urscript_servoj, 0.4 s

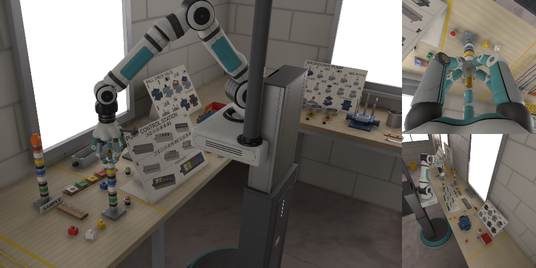R joints -51 28 105 0 46 -7, 389 410 1033, 1 0 -100, 52 85 0, 31, tips 0 -24 146, 23 -8 146, 13 20 146, -13 18 146, -21 -7 146. Torso joints 778. Base. Camera -506 1332 1744, 44 -79 -43, -86 -51 4
servoj([-0.8941, 0.4967, 1.8376, -0.0049, 0.8011, -0.1263])
rq_move(205)
set_thumb([0.000, -0.024, 0.146])
set_index([0.023, -0.008, 0.146])
set_middle([0.013, 0.020, 0.146])
set_ring([-0.013, 0.018, 0.146])
set_little([-0.021, -0.007, 0.146])
set_torso([0.778])
set_base([0.000, 0.000, 0.0000])

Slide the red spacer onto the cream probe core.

servoj([-0.8924, 0.4506, 1.8309, -0.0046, 0.8534, -0.1283])
rq_move(189)
set_thumb([0.000, -0.029, 0.147])
set_index([0.027, -0.009, 0.146])
set_middle([0.017, 0.023, 0.147])
set_ring([-0.016, 0.023, 0.146])
set_little([-0.027, -0.009, 0.147])
set_base([0.000, 0.000, 0.0002])
